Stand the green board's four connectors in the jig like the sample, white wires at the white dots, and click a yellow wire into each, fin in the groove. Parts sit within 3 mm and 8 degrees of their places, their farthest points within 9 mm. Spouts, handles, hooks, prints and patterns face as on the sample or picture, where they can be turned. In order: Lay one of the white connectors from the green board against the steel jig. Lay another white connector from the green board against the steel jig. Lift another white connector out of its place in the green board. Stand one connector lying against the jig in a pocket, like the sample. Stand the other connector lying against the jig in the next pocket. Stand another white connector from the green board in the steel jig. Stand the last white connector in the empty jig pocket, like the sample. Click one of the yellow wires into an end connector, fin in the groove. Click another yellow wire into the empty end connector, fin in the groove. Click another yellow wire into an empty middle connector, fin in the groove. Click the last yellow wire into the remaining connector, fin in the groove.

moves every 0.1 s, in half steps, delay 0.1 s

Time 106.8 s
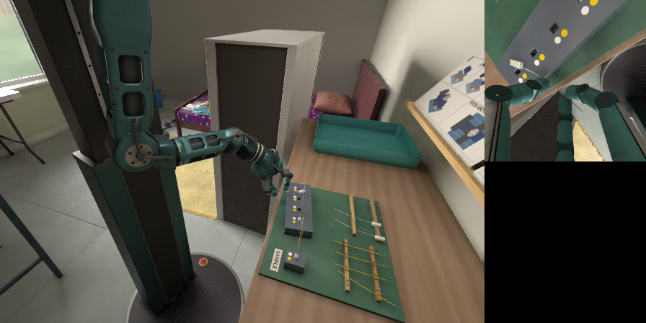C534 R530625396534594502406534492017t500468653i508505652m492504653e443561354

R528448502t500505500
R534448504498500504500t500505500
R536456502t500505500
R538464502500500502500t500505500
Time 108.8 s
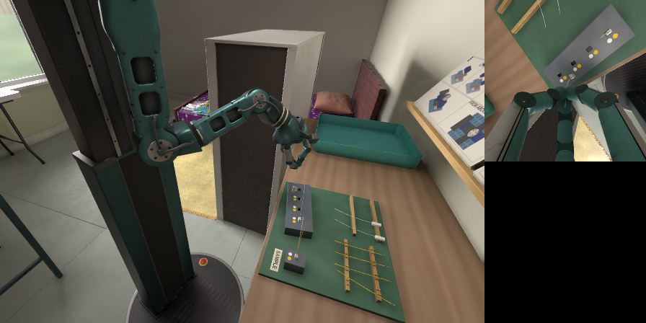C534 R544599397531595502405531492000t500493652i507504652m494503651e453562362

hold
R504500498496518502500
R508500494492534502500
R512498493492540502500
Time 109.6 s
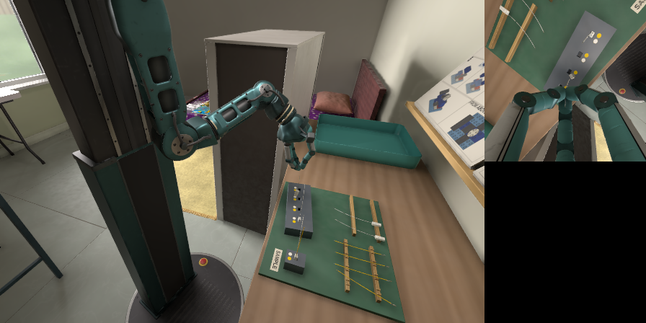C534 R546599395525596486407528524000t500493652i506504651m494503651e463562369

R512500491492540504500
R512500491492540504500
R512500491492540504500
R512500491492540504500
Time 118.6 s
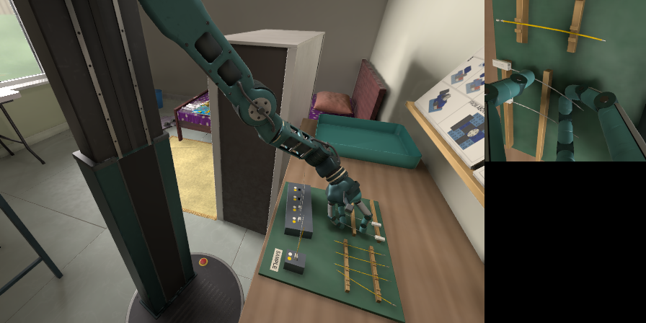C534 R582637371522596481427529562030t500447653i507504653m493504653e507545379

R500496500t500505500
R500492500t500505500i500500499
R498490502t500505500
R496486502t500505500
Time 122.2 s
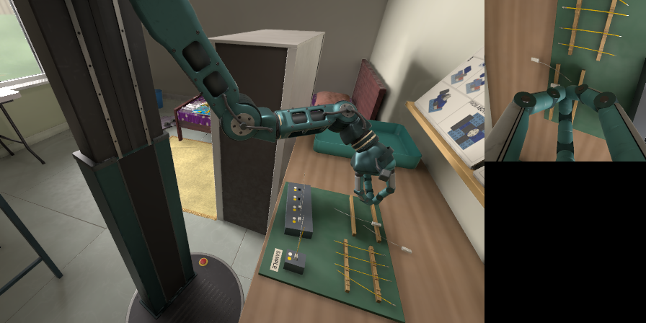C534 R590605364524595480427531561000t500493652i507504652m493504652e499551373

hold
Rt500497500i503502500m497502500
hold
hold
Rt500497500i503502500m497502500
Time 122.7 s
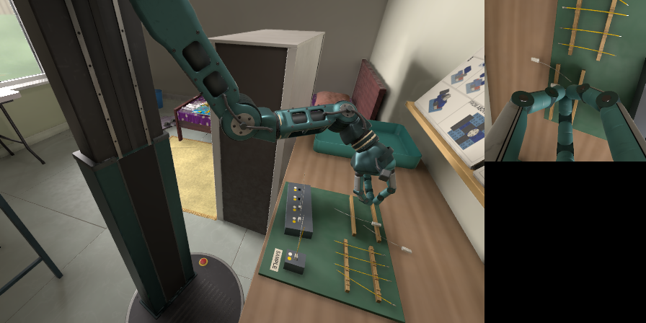C534 R590605364524595480427531561004t500490652i509505652m491505652e499551373

Rt500497499
hold
Rt500497500
Rt500497500
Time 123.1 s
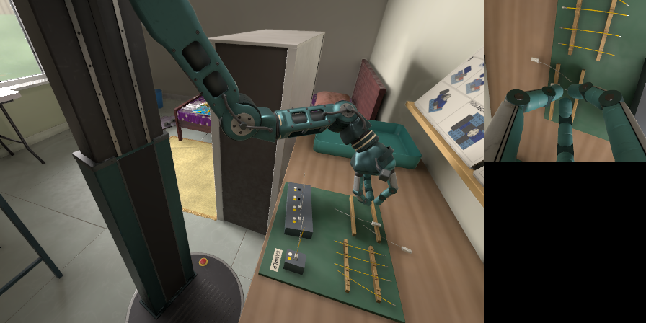C534 R590605364524595480427531561010t500487652i512507652m488507652e499551373

Rt500497500
Rt500497499
Rt500497499
Rt500497499
R502502500t500480502
R520512499498500498500t500480502
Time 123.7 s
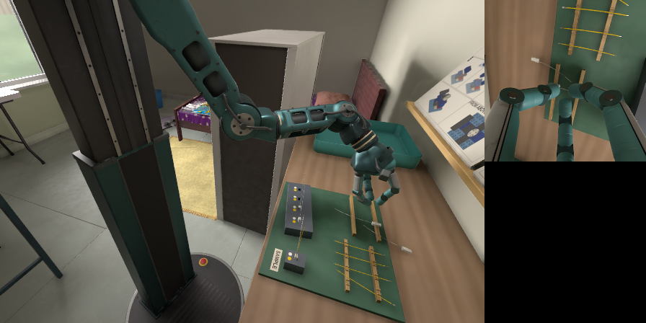C534 R590605364524595480427531561013t500482651i512507652m488507652e499551373

R538524500496498496500t500479501
R544528501496496494500t500483500
R538526502496496494500t500489500
R522514501
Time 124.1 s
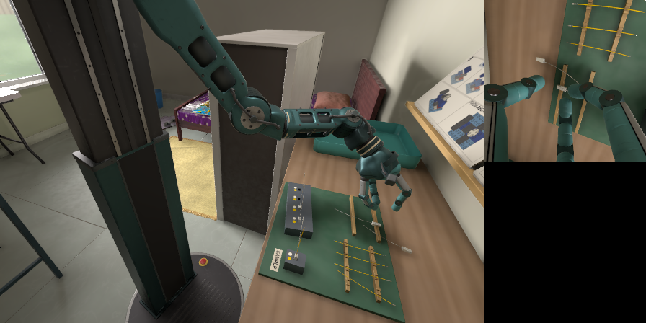C534 R597609364526594478427534559029t500458653i512507652m488507652e506547374

R506504502500500498500
hold
hold
hold
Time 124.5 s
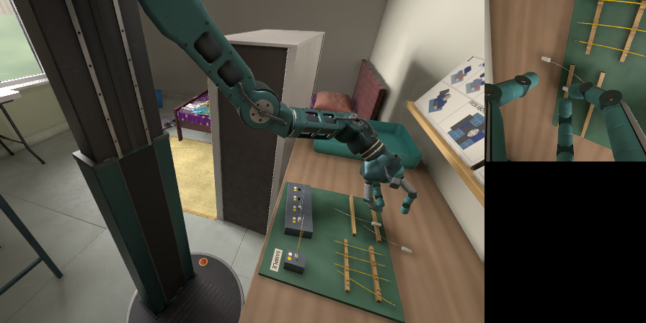C534 R600611364528593477427536559033t500452653i512507652m488507652e509544375

hold
R502504500
R500516500e500516500
R500532498e500534500
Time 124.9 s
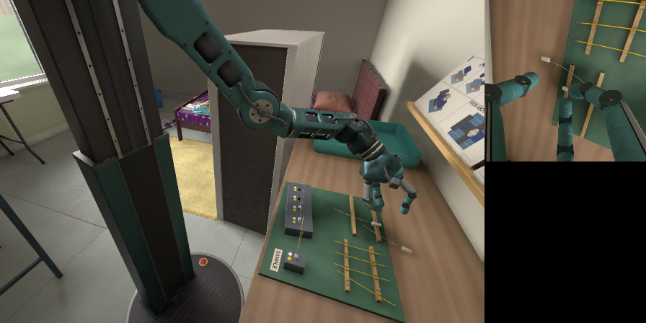C534 R600611365528593477427536559033t500452653i512507652m488507652e509544375

R498548498e500542500
R500550500e504538500
R502546500e504538500
R502538500e500542500
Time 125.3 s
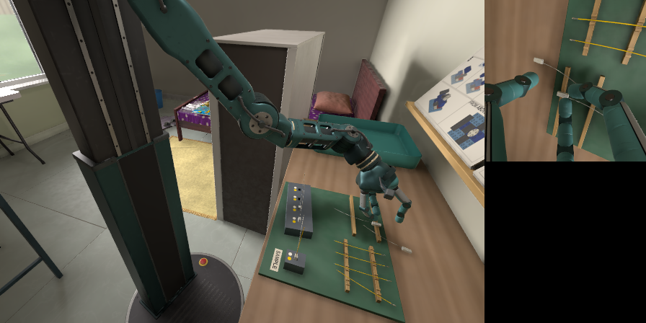C534 R599620364528593477427536559033t500452653i512507652m488507652e509552375

R500524500e494542498
hold
hold
hold
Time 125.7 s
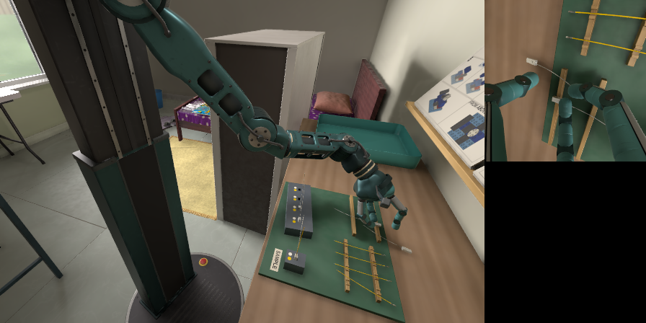C534 R600626364528593477427536559033t500452653i512507652m488507652e509560375

hold
R500500500
R500508500
R500526500
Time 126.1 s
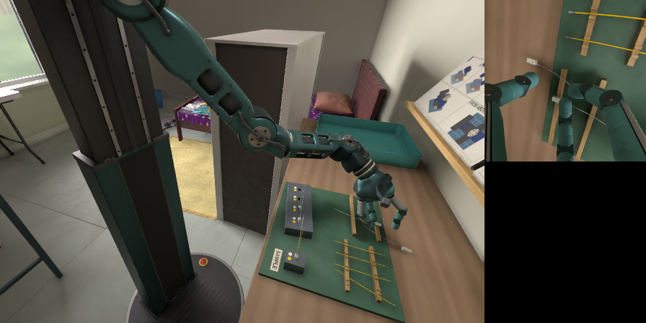C534 R600626364528593477427536559033t500452653i512507652m488507652e509559375

R500538500
R500536500
R500528500
R500520500
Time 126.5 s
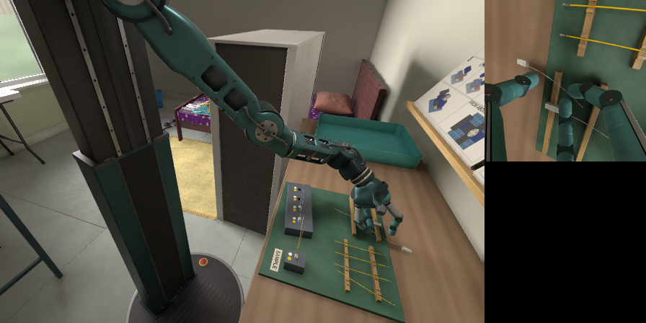C534 R600632364528593477427536559033t500452653i512507652m488507652e513556376

R500512500
hold
hold
hold
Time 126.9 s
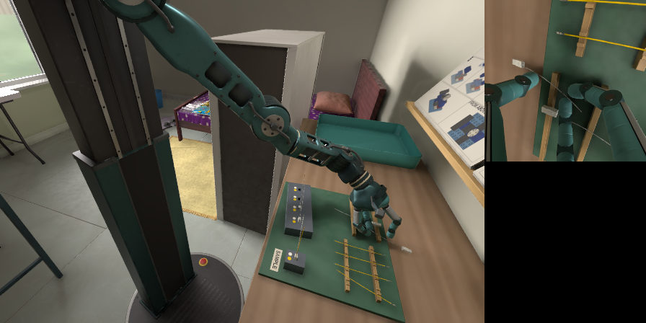C534 R600635364528593477427536559033t500452653i512507652m488507652e516553377

Rt500505500i496498501m504498501
R500500502
Rt500505500i496498500m504498500
Rt500505499i494497499m506497499
Rt500505500
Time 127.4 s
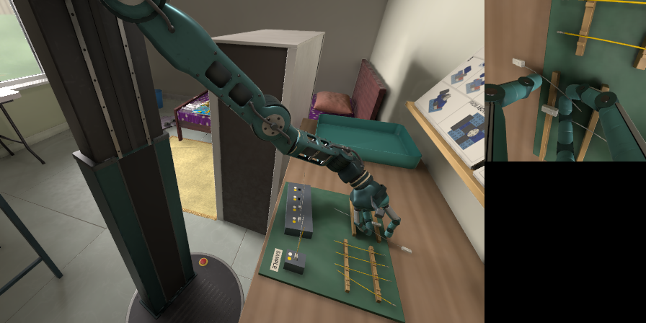C534 R600635365528593477427536559025t500457653i508505653m492505653e516553377

R500498500t500505500
R502488498t500504500i498499500m502499500
R504480496t500505500
R504474494t500505500i499500500m500500499
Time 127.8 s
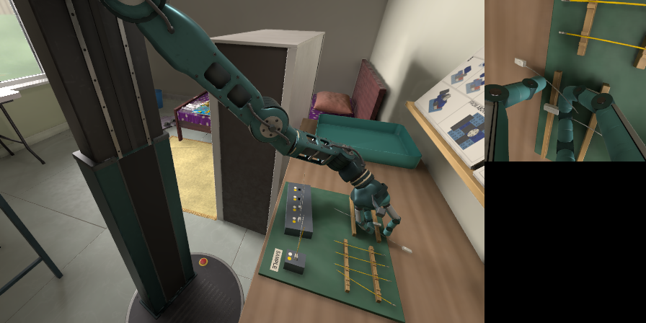C534 R600633364528593478427536559016t500463652i505503653m495503653e515554376

R506472494502500502500t500505500i500500499
R510468491t500505500i501501500m499501500
R515464487502500502500t500505500
R521464483502500504500t500505500i502501500m499501500
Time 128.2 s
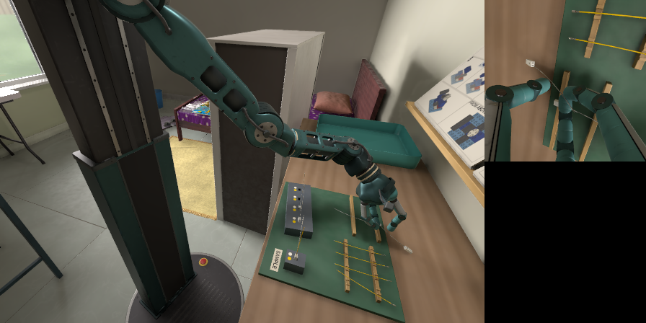C534 R602627363527594479427534559013t500469652i506503653m494503652e512556375

R525462480t500505500m499501500
R525466480502500502500t500505500
R523472479t500505500
R525478478500500502500t500505500
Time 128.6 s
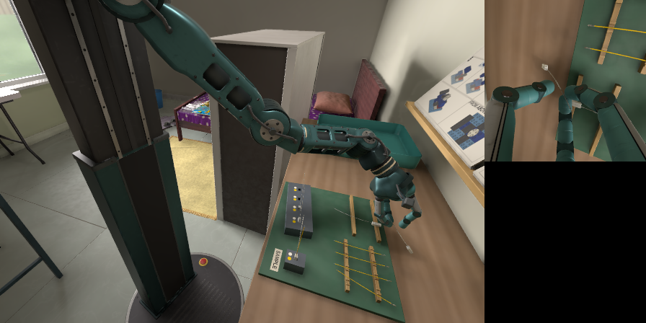C534 R607619359525595480426532560011t500475652i507504652m493504653e516554373

R525480478t500505500m497502500
R525482480t500505500
R523486483t500505500m497502500
R517490487t500505500i502501500m497501500
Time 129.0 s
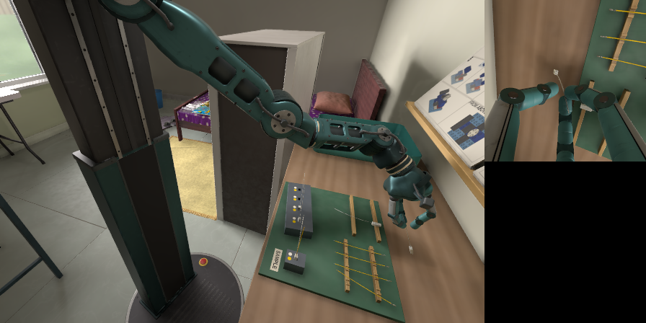C534 R612615354524595480426531559008t500481652i507504653m491505652e521548371

R510494491t500505500
R504496496502500500500t500505500
R500494500t500505500m499501500
R494488504500500500500t500505500
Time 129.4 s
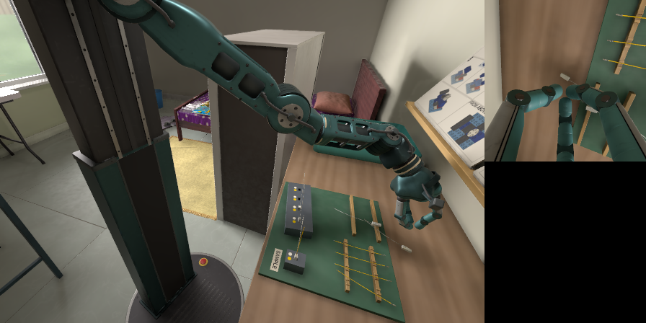C534 R614614353524595481426531560007t500488653i509505652m489506652e525544370

R490482509t500505500
R483478515t500505500
R477478519t500501499i498499499m502499499
R481486513t500504498i493496497m507496497
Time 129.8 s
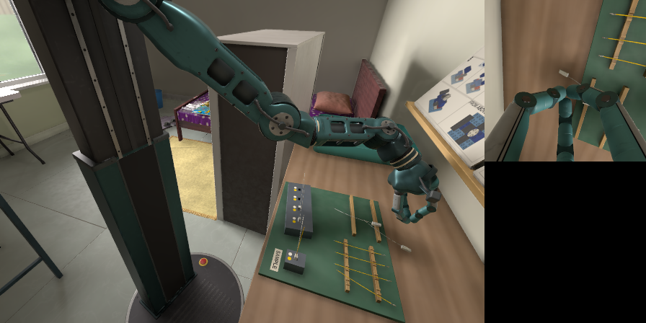C534 R612610355524595481426531560004t500493653i509505653m488507652e520549370

Rt500503500i496498500m504498500
Ri496498500
Rm502499501
Rm504497500
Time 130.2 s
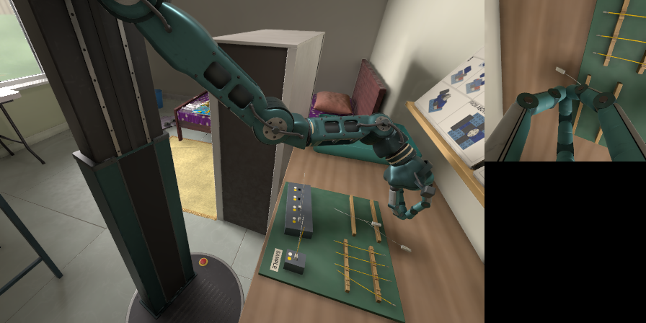C534 R610609356524595481426531560001t500493654i508504654m491505653e517552371

Rm505497500
Rt500506497i494496496m505497497
Ri494496497
Rt500505497
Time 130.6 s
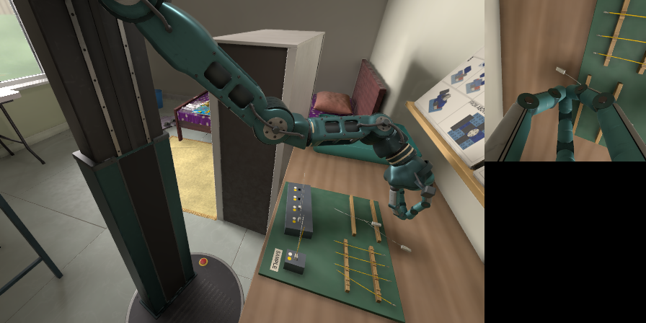C534 R610609356524595481426531560000t500493654i507504653m493504653e518552371

Rt500506497i493496497m505497497
Ri493496496
Rt500505497
hold
Rt500497500i503502500m498501500
Rt500497500
Rm498501500
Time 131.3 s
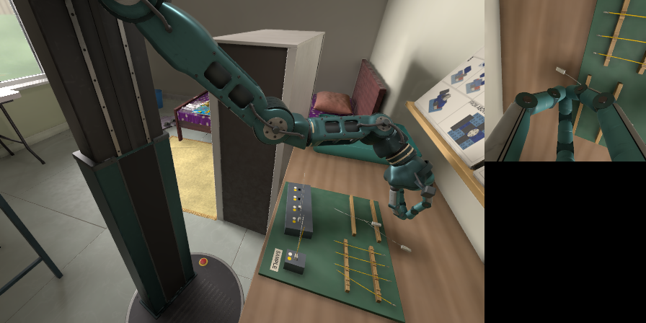C534 R610609356524595481426531560001t500492653i508505653m492505653e518552371

Rt500497500i502501500m498501500
Ri502501500m498501500
Rt500497500i502501500m498501500
Rt500497500i502501500m498501500
Ri502501500
Rt500497500
Rt500497500
Ri500500499
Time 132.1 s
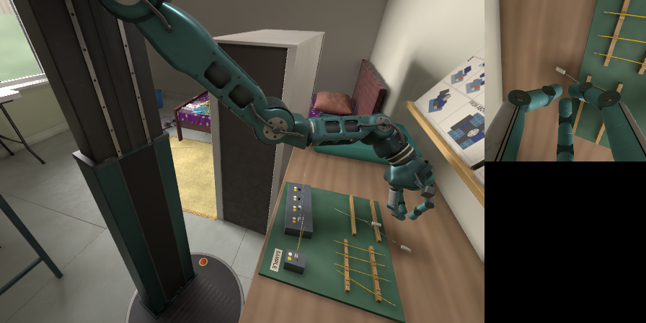C534 R610609356524595481426531560011t500486653i512507653m488507653e518552371

Rt500497499
Rt500497499
R498502502t500485500
R485512517t500483500
